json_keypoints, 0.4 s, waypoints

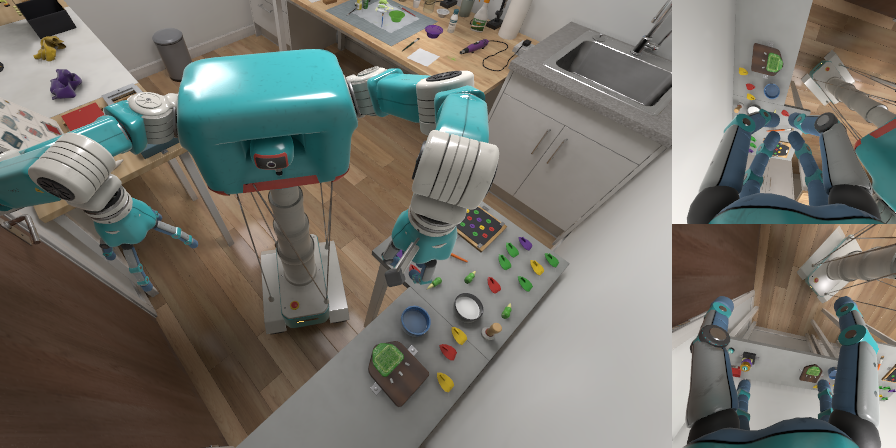R 410 -234 438, 0 0 -100, 0 100 0, 126, tips 0 -73 123, 72 0 123, 0 72 123, -72 0 123. L 550 204 504, 0 0 -100, 0 -100 0, 18, tips 0 16 123, 16 0 123, 0 -16 123, -16 0 123. Base. Camera 755 44 965, -54 10 -83, 18 98 1
{"right": {"points": [410.0, -233.8, 557.7, 409.9, -306.8, 437.7, 409.8, -160.7, 437.8], "thumb": [0.0, -72.5, 123.2], "index": [72.4, 0.0, 123.3], "middle": [0.0, 72.4, 123.3], "ring": [-72.4, 0.0, 123.3]}, "left": {"points": [550.0, 204.1, 624.2, 549.7, 185.1, 504.2, 549.6, 223.2, 504.2], "thumb": [0.0, 16.0, 123.1], "index": [15.6, 0.0, 123.1], "middle": [0.0, -15.5, 123.0], "ring": [-15.6, 0.0, 123.1]}, "base": [0.0, 0.0, 0.000]}

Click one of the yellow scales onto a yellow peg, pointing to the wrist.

{"right": {"points": [411.1, -233.1, 557.7, 411.0, -306.2, 437.7, 411.0, -160.1, 437.7]}, "left": {"points": [550.2, 205.1, 624.4, 550.1, 185.9, 504.4, 550.0, 224.3, 504.4], "thumb": [0.0, 15.8, 123.0], "index": [16.6, 0.0, 123.4], "middle": [0.0, -15.9, 123.2], "ring": [-16.6, 0.0, 123.4]}, "base": [19.3, 4.9, -0.109]}
